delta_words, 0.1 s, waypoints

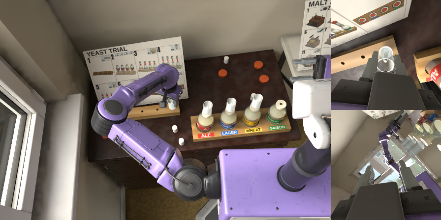R 379 918 621, -100 0 1, 0 82 -57, 57. L -93 1107 624, 0 100 0, 90 0 -43, 34. Base. Camera 1193, -10 88 47, 99 11 0

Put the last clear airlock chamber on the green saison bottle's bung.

R right 0 L up 32 cw 1 close 10
